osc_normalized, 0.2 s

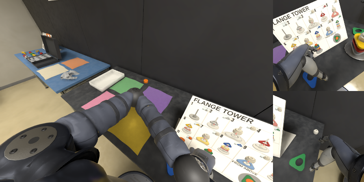R 377 -630 177, 6 29 -95, 98 -20 0, 96, tips 16 -12 123, 24 106 124, 7 106 125, -10 41 66, -22 39 59. L 293 -158 124, -9 -35 -93, -97 24 0, 71, tips 15 12 123, 15 -105 124, 6 -43 75, -10 -40 66, -22 -39 59. Base. Head 30 42. Camera 123 41 587, 64 37 -67, 50 -87 0

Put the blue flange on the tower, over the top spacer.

[0.252, -0.017, -0.068, 0.032, -0.013, -0.154, -1.00, 0.000, 0.000, 0.000, 0.000, 0.000, 0.000, 0.000, 0.000, 0.000, 0.000, 0.000, 0.000, 0.000, 0.000, 0.000, 0.006, 0.089, -0.028, 0.005, -0.015, 0.036, -0.49, 0.000, 0.000, 0.000, 0.000, 0.000, 0.000, 0.000, 0.000, 0.000, 0.000, 0.000, 0.000, 0.000, 0.000, 0.000, 0.000, 0.000, 0.000, 0.000, 0.000]
